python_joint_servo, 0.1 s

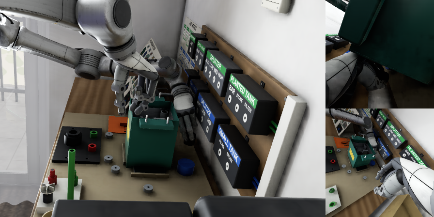R joints 132 86 -119 124 107 -46 21, 572 -270 315, -7 -4 -100, 82 57 -8, 22, tips 15 32 134, 26 70 135, 7 70 135, -11 44 71. L joints 64 24 -35 62 94 -63 -75, 807 11 96, 36 -32 -88, 17 95 -27, 29, tips 15 -26 134, 26 -69 135, 6 -75 135, -11 -45 62. Torso joints 656. Base. Camera 516 -941 623, 18 90 -40, 98 -13 14
right.servo_j([2.296, 1.494, -2.077, 2.158, 1.868, -0.809, 0.366])
right.gripper.move(0.022)
right.move_thumb(0.015, 0.032, 0.134)
right.move_index(0.026, 0.070, 0.135)
right.move_middle(0.007, 0.070, 0.135)
right.move_ring(-0.011, 0.044, 0.071)
left.servo_j([1.117, 0.425, -0.614, 1.080, 1.636, -1.094, -1.312])
left.gripper.move(0.029)
left.move_thumb(0.015, -0.026, 0.134)
left.move_index(0.026, -0.069, 0.135)
left.move_middle(0.006, -0.075, 0.135)
left.move_ring(-0.011, -0.045, 0.062)
torso.move(0.656)
base.move(0.000, 0.000, 0.000)

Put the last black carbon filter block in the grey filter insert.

right.servo_j([2.296, 1.495, -2.077, 2.158, 1.867, -0.809, 0.367])
right.move_middle(0.006, 0.070, 0.135)
left.servo_j([1.153, 0.455, -0.600, 1.133, 1.633, -1.127, -1.236])
left.gripper.move(0.014)
left.move_thumb(0.015, -0.039, 0.131)
left.move_index(0.025, -0.063, 0.133)
left.move_middle(0.006, -0.068, 0.133)
left.move_ring(-0.011, -0.045, 0.061)
